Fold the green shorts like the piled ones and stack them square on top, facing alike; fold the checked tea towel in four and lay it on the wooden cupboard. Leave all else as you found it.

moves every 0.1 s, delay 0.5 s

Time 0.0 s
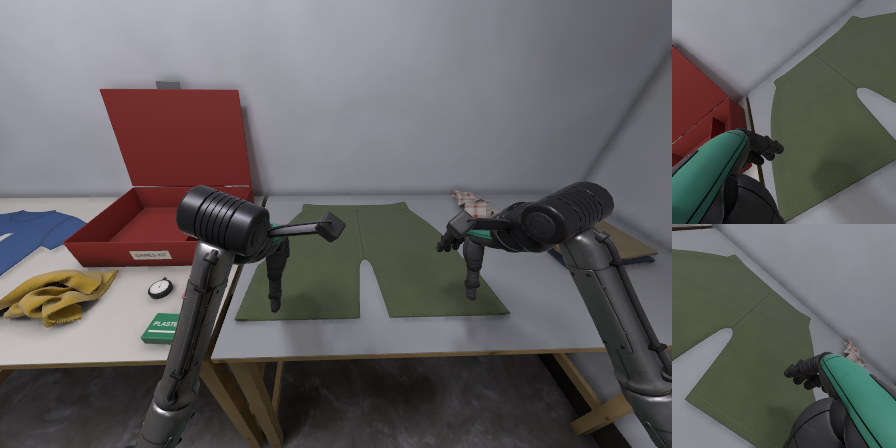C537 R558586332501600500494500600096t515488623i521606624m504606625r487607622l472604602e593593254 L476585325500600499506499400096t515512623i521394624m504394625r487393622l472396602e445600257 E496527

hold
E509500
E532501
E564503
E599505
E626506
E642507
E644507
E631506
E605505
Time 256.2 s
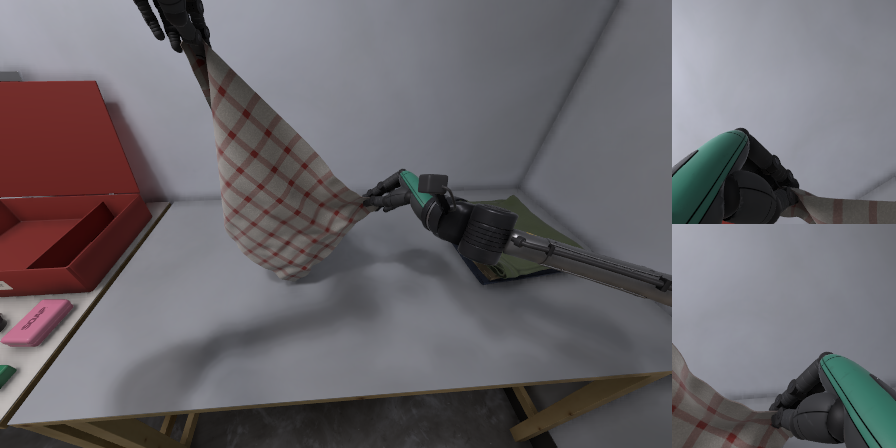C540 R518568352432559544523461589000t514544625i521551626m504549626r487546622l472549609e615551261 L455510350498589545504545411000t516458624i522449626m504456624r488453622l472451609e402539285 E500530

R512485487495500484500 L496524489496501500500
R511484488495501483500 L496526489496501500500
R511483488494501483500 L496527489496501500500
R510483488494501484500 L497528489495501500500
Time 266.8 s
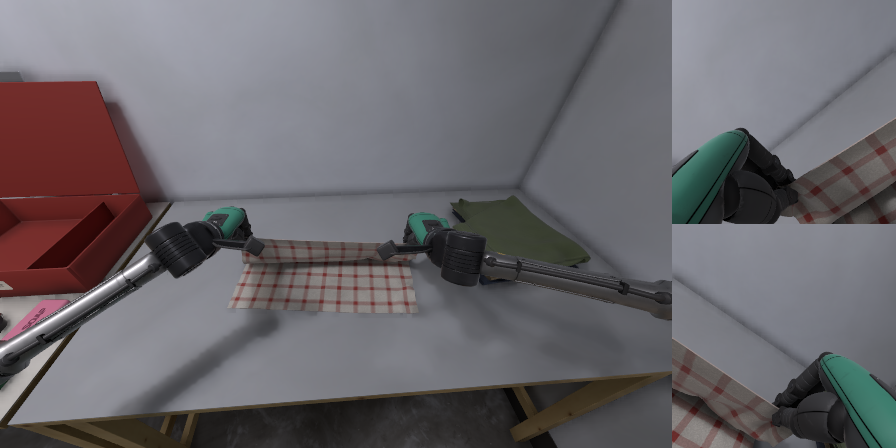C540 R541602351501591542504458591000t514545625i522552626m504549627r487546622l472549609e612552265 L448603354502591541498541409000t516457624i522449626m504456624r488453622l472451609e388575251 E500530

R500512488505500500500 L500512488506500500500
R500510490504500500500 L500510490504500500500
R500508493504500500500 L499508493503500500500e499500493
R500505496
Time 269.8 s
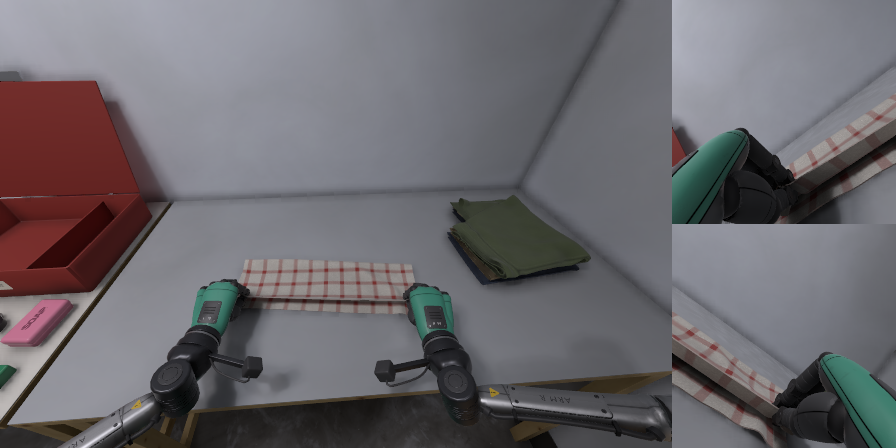C540 R541621332503575567503433575000t514545625i522552626m504549626r487547622l472549609e612566257 L447623334502574567498567426000t516458624i522449626m504456624r488453622l472451609e387583225 E500530

R500497503t502490498i500506498m501509499r500507500l501506500 L500497502t499511500i497491499m500490500r500492500l500493500
R500497502t501488499i500512499m500511500r501509499l500508500 L500497502t500512500i499488500m500490500r500491500l500491500
R500496501t500488500i500513501m500512501r500513500l500512500 L500496501t501509500m500492500r500490500l500492500
R500496500l500510500 L500496500r500493500l501492500
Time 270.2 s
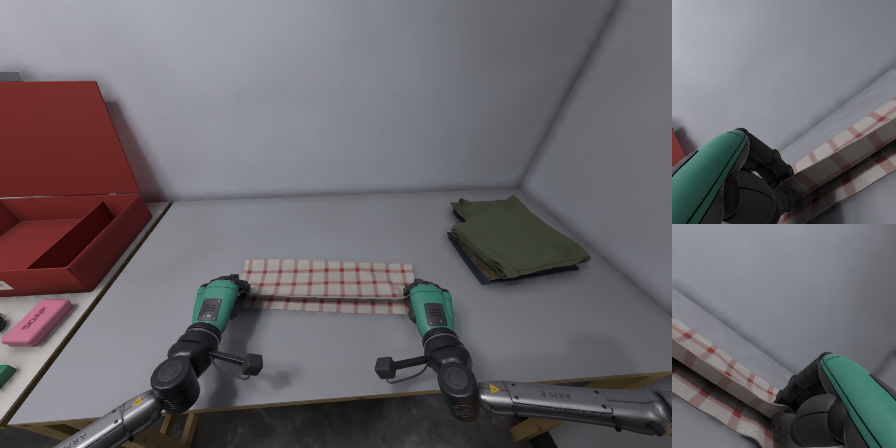C540 R541620333503574567503433574000t514541625i521554626m504553626r487553622l472555609e612565258 L447622335502574567498567426000t515460624i522446626m504446625r488446622l472444609e387583225 E500530

Rm500503500l500507500
Rr500502500
hold
hold
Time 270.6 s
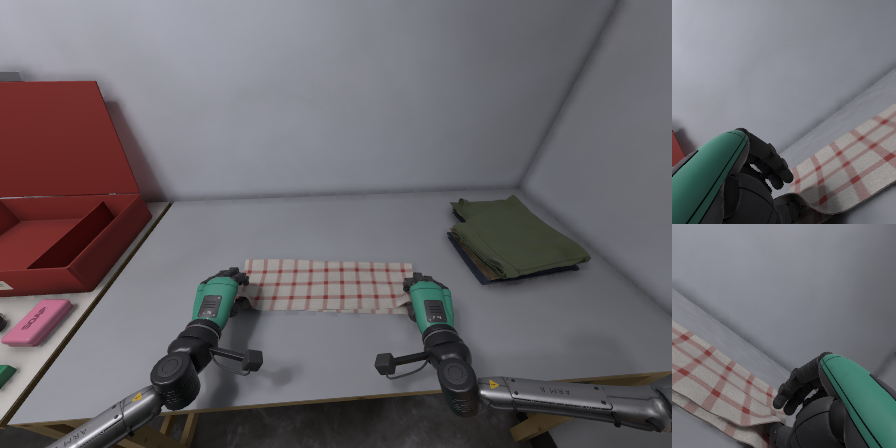C540 R541619334503575567503433574022t516528624i521565625m504565625r488563621l472564609e613564258 L447621336502574567498567426024t514473624i520433625m504433625r488435622l472434609e387583226 E500530

R500498495 L500498496e496495500
R499496490 L500497491
R499494486 L500494487
R500493485500499500500 L500493484
R501490486499498500500 L499490485499502500500
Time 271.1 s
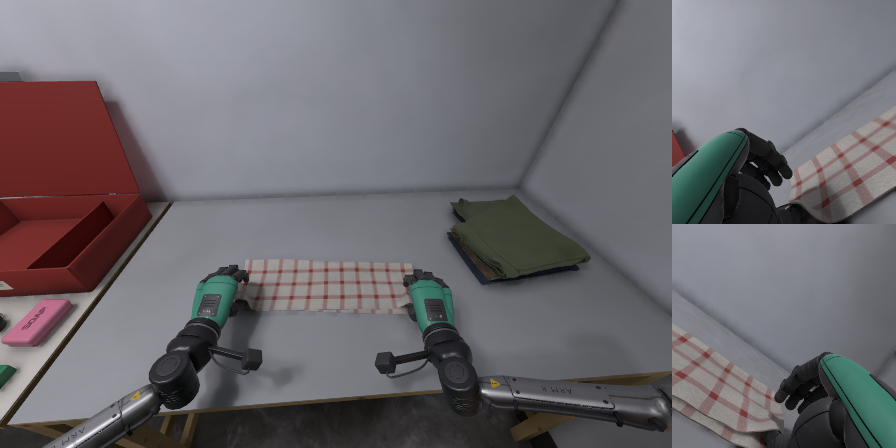C540 R541619334503574567503433574028t515525624i521568626m504568625r487569622l472571609e613564258 L447621336502574567498567426027t515474624i520432625m504432625r488431622l473429609e387583226 E500530

R501487488498497500500 L498487486497503500500
R502484491496496500500 L497484489495505500500
R504482493494494500500 L496482490494506500500
R505481496494494500500 L495481492495506501500
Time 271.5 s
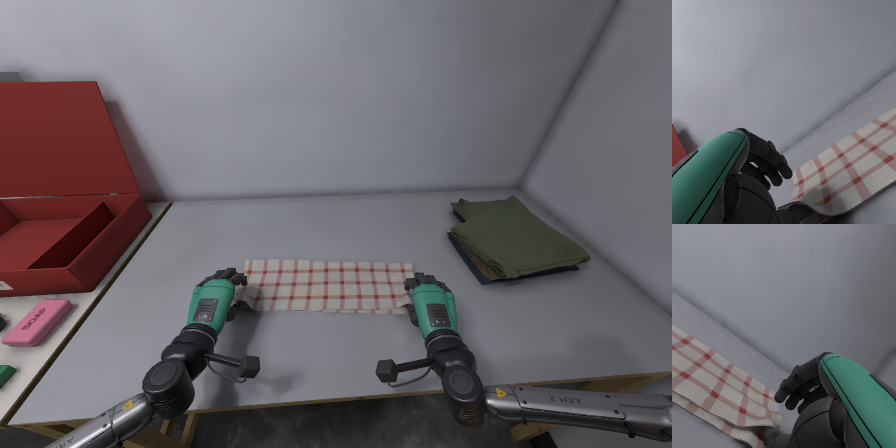C540 R541617329502574567502433574028t515525624i521568626m504568625r487569622l472571609e614563256 L447619331502574567498567426027t515474624i520432625m504432625r488431622l473429609e385580224 E500530

R505481497495495500500 L495482494495505501500
R504484499496496500500 L496484496496504501500
R503487500497497500500 L497487498497503500500
R502492500498498500500 L499493499498502500500
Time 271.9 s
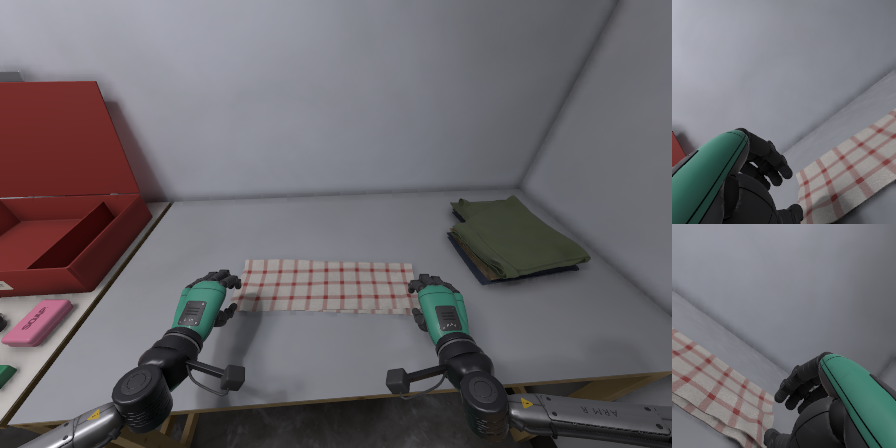C540 R541611325499578563498437578028t515525624i521568626m504568625r487569622l472571609e619558251 L446613326506578562493563422027t515474624i520432625m504432625r488431622l473429609e378568224 E500530

L499497500
hold
hold
E498500
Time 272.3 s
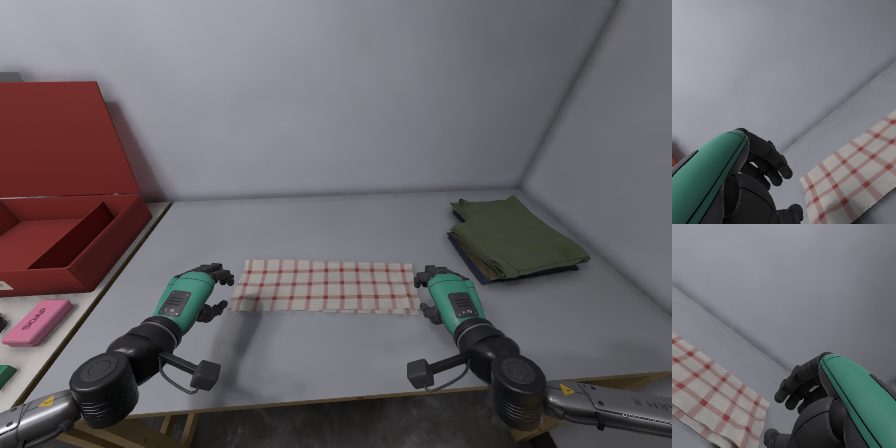C539 R543605324495582558492442581028t515525624i521568626m504568625r487569622l472571609e622551246 L444606324509581557488558420027t515474624i520432625m504432625r488431622l473429609e372554228 E500530

E485501
E460502
E428504
R500500500 E396506
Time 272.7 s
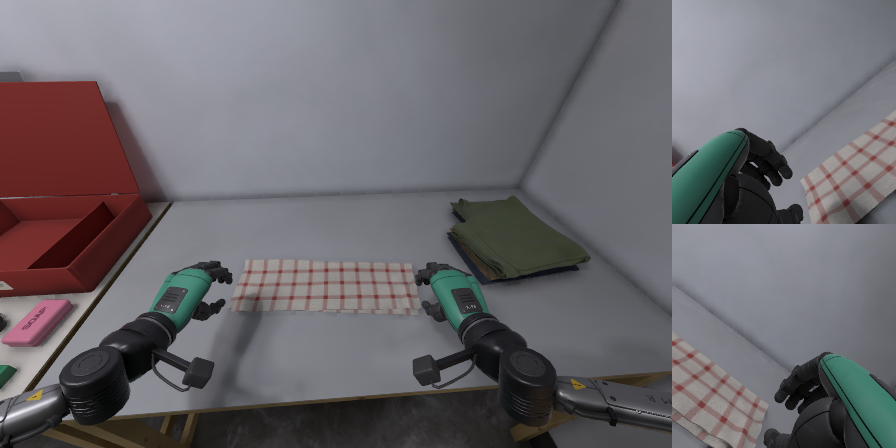C540 R543604324495582557492443582028t515525624i521568626m504568625r487569622l472571609e623551245 L444606324509582557487557419027t515474624i520432625m504432625r488431622l473429609e372552228 E500530

E368508
E349510
E339510
E340510
E351509
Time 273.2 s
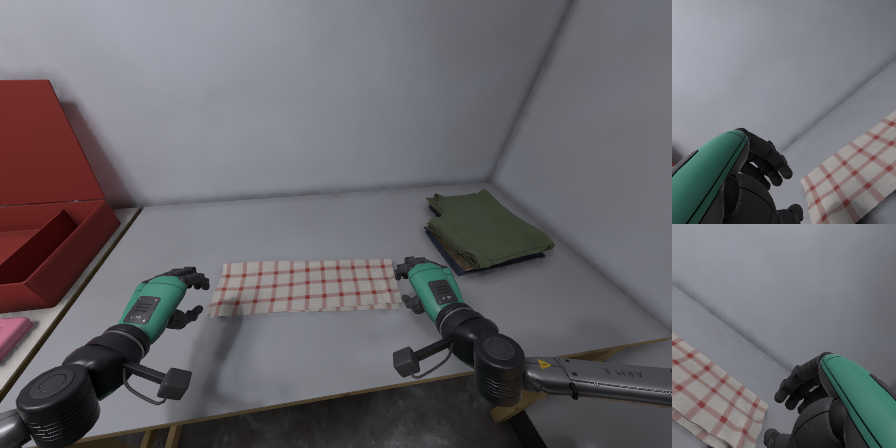C540 R526604330485582555478443579028t515525624i521568626m504568625r487569622l472571609e618551266 L428605314500582557501557418027t515474624i520432625m504432625r488431622l473429609e374552206 E490531

E371508
E400506
E435504
hold
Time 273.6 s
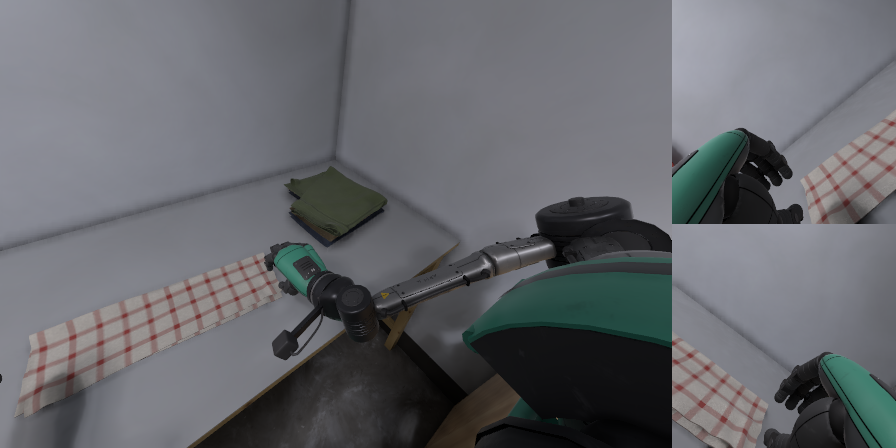C539 R462604328456582537437443552028t515525624i521568626m504568625r487569622l472571609e574551328 L392606258467582547548557434027t515474624i520432625m504432625r488431622l473429609e409552139 E455533

hold
hold
hold
hold
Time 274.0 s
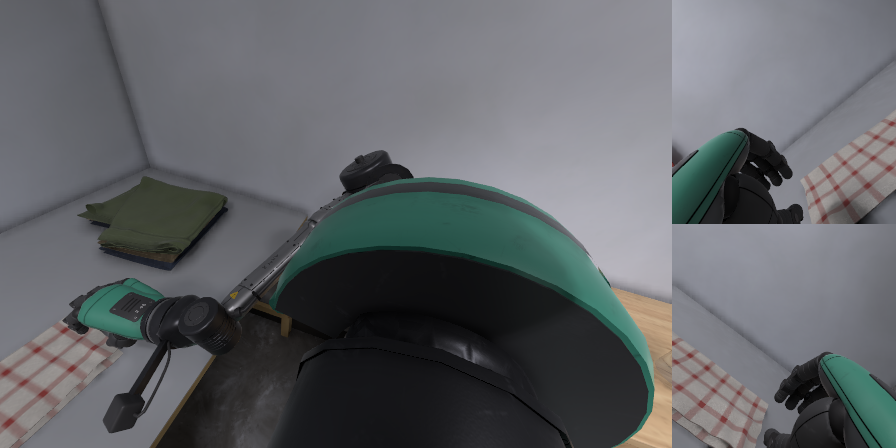C536 R417605295443582509419443512028t515525624i521568626m504568625r487569622l472571609e513552353 L392607199448582523575557467027t515474624i520432625m504432625r488431622l473429609e467553106 E424535

hold
hold
E510501
E531502
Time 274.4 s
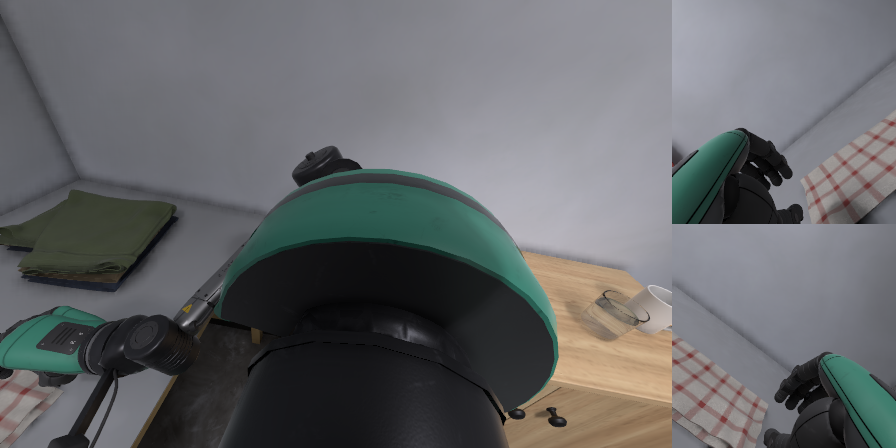C536 R412605289443582505418443506028t515525624i521568626m504568625r487569622l472571609e503552353 L394607191446582519577557473027t515474624i520432625m504432625r488431622l473429609e477553104 E420535

E562504
E595506
E625508
E647509
E659510
E661510
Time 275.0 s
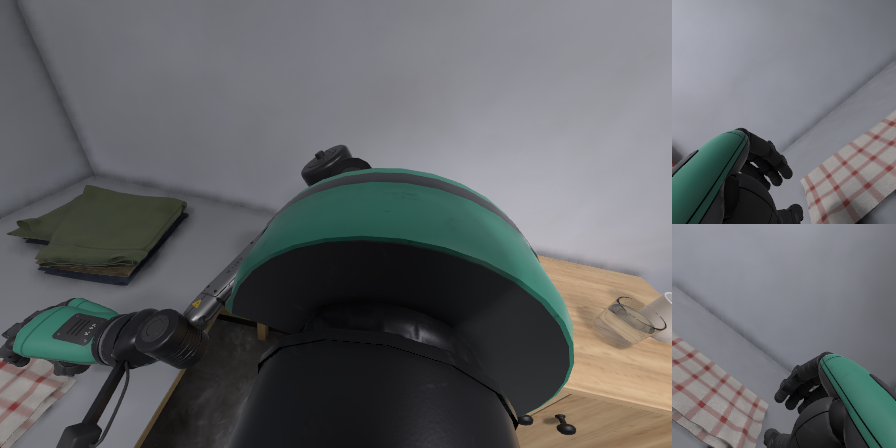C537 R418605297444582510419443514028t515525624i521568626m504568625r487569622l472571609e516552352 L391606202448582524574557466027t515474624i520432625m504432625r488431622l473429609e465553106 E425535

E653510
E636509
E609507
E576505
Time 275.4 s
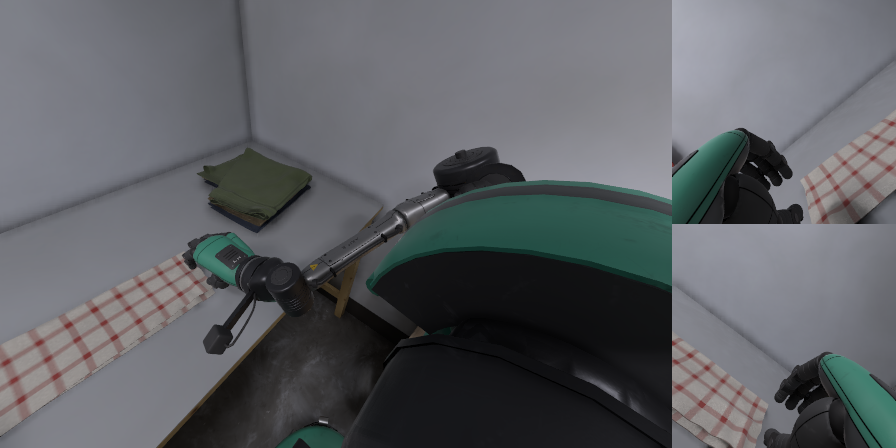C544 R467602330458582539439443555028t515525624i521568626m504568625r487569622l472571609e579549325 L393604264469582548545557431027t515474624i520432625m504432625r488431622l473429609e404551144 E457537

hold
hold
hold
hold
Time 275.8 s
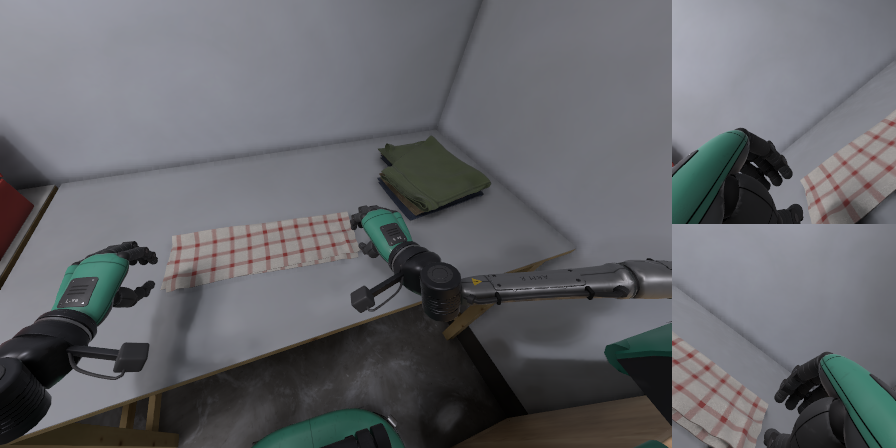C549 R529601331487582556480443579028t515525624i521568626m504568625r487569622l472571609e619548264 L431602317501582557499557418027t515474624i520432625m504432625r488431622l473429609e373549212 E492540

hold
hold
hold
R500500501499497499500t500496500i500505500m500505500r500505500l500505500 L500499507499503501500t500506500i501494500m500494500r500494500l500495500
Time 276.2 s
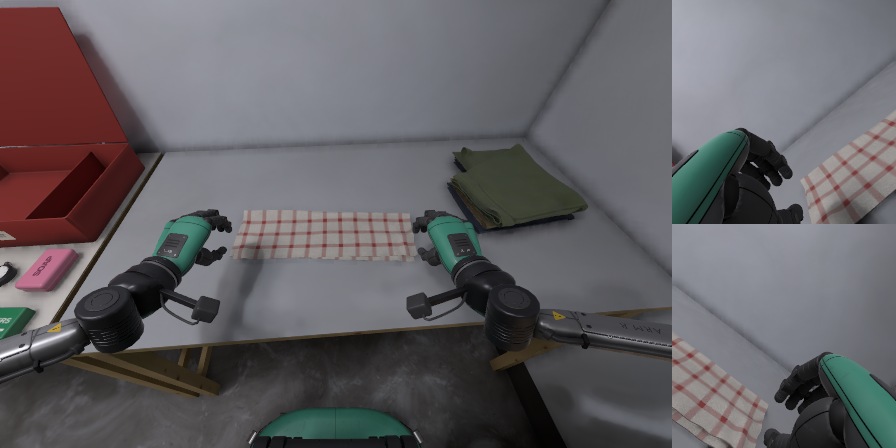C550 R543600326495582557492443582028t515525624i521568626m504568625r487569622l472571609e623547247 L444602326509582557487557419027t515474624i520432625m504432625r488431622l473429609e372549230 E500540

R500500503498493499500t500492500i500509500m500509500r500509500l500509500 L500500514498507502500t500509500i501491500m500491500r500491500l500491500
R499499505497490498500 L500500521496511502500
R498499505496487498500 L501500525495513503500
R496499506495485497500 L503498529495515504500
R495499506494483497500 L505498531495517504500
R494499506495483497500 L507498529495517503500
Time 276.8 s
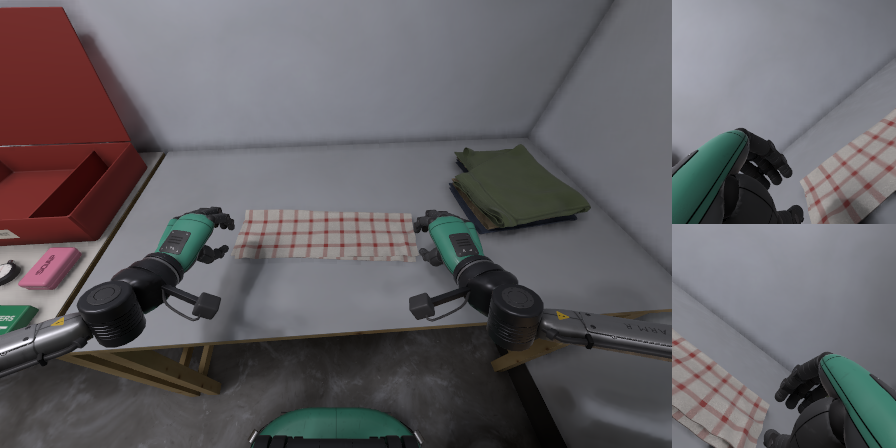C549 R543600326493583556488444582037t515521624i521573626m504573625r487574622l472576610e623546246 L444602329511583555482556419037t515479624i521427625m504427625r488426622l473424610e372549231 E500540

R493499506495485497500 L508498526496516503500
R491499505495485497500 L509498523496516503500e506497529
R490498505495485497500 L510498521496515503500
R490499505496485497500e497490514 L511498520495515503500
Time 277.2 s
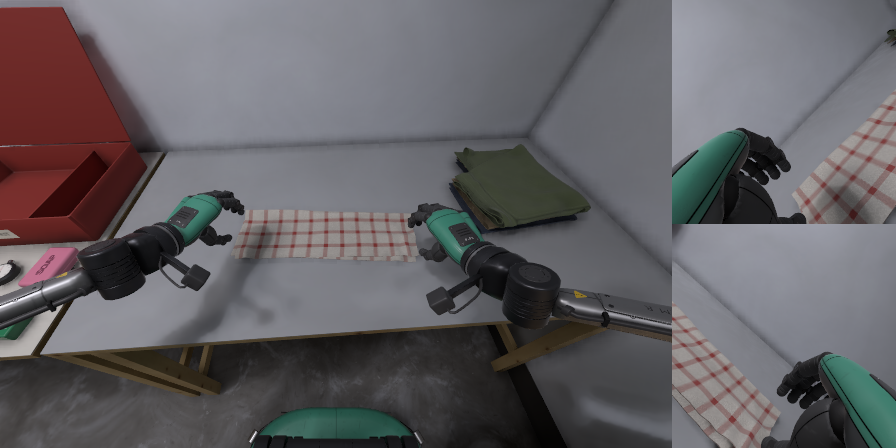C549 R541601329485587546466451580045t515517624i521577626m504577625r487578622l472580609e625543243 L446603341518588545460548422045t515483624i521423625m504423625r488422622l473420609e374552237 E500540

R488499505495484497500 L513498520495517504500
R486499506495483497500 L516498519495518504500
R483499506494483497500 L519499516495519504500e519508532
R484499505495484497500e483467533 L518499513495518504500
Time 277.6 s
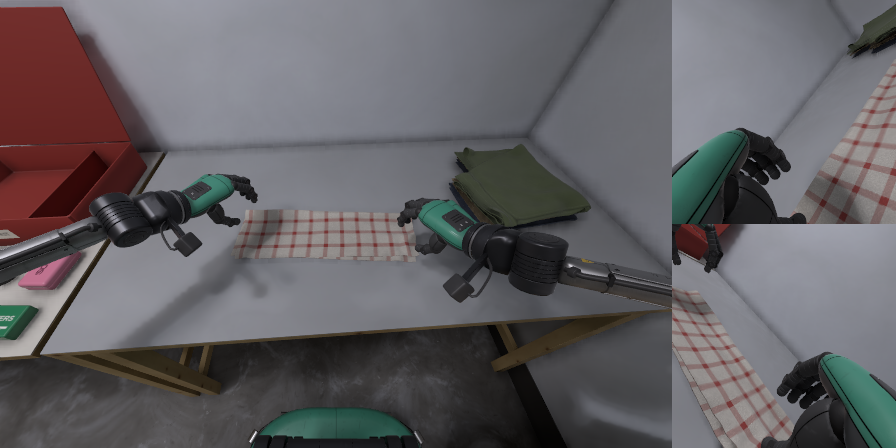C550 R538601330481591538449458575045t515517624i521577626m504577625r487578622l472580609e624541246 L450602349522591536445542428045t515483624i521423625m504423625r488422622l473420609e376551249 E500540

R487498504496487497500e481464530 L515498510496514503500
R493499505497491497500e483469524 L512498506497510502500
R495500505497492497500e485480519 L511500504498509502500
R491500505497491497500e489496515 L512500504498510503500
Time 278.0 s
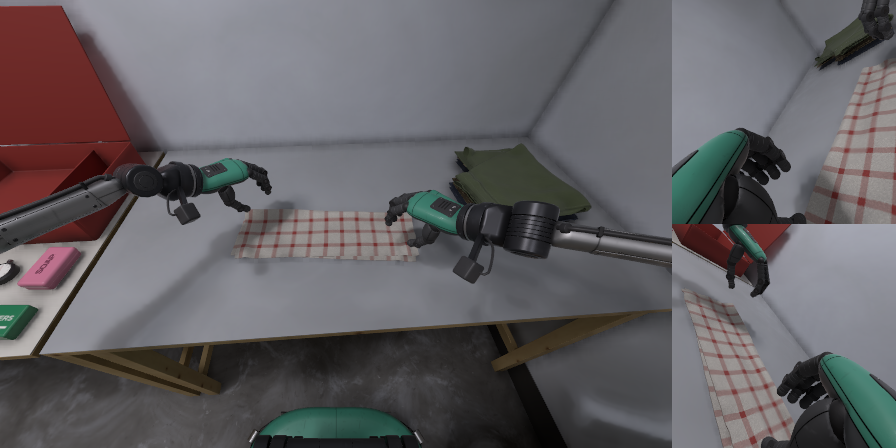C550 R531601332478594526430466563045t515517624i521577626m504577625r487578622l472580609e621533256 L456602357524594524426533441045t515483624i521423625m504423625r488422622l473420609e383553262 E500540

R484501504496487496500e491510515 L517500504497513504500
R478502503496484495500e487516520 L523502504497516506500
R472504502497483494500e480510525 L529503502498517507500
R467508501498483493500e472506530 L533508500498517508500
